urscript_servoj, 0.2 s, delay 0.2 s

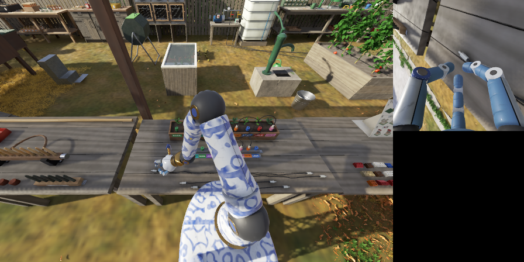R joints -25 45 13 132 136 36 -6, 339 366 88, 10 70 -71, -9 -70 -70, 17, tips 0 -17 147, 14 8 146, -15 8 147. Torso joints 587. Base. Head 0 51. Camera 16 151 826, 63 0 -78, 0 -100 0
servoj([-0.4382, 0.7767, 0.2211, 2.3109, 2.3814, 0.6251, -0.1090])
rq_move(224)
set_thumb([0.000, -0.017, 0.147])
set_index([0.014, 0.008, 0.146])
set_middle([-0.015, 0.008, 0.147])
set_torso([0.587])
set_base([0.000, 0.000, 0.0000])
set_head([-0.0048, 0.8927])

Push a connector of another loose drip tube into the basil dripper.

servoj([-0.5148, 0.9138, 0.2125, 2.1716, 2.4388, 0.6180, -0.1323])
set_base([0.000, 0.000, 0.0001])
set_head([-0.0037, 0.8926])
